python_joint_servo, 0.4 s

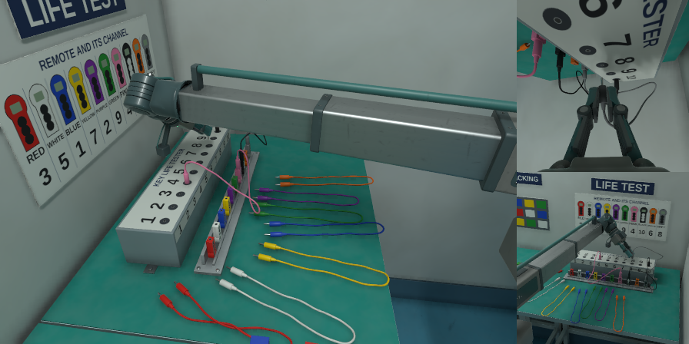R joints -77 92 241 241 -49 -97 93, 415 860 151, 70 -26 -66, 34 94 -1, 11. Torso joints 579. Base. Camera -385 571 538, 83 15 -53, 16 -99 -4
arm.servo_j([-1.351, 1.605, 0.241, 0.241, -0.848, -1.696, 1.628])
arm.gripper.move(0.011)
torso.move(0.579)
base.move(0.000, 0.000, 0.000)

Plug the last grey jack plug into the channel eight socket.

arm.servo_j([-1.351, 1.593, 0.241, 0.241, -0.841, -1.680, 1.637])
arm.gripper.move(0.006)
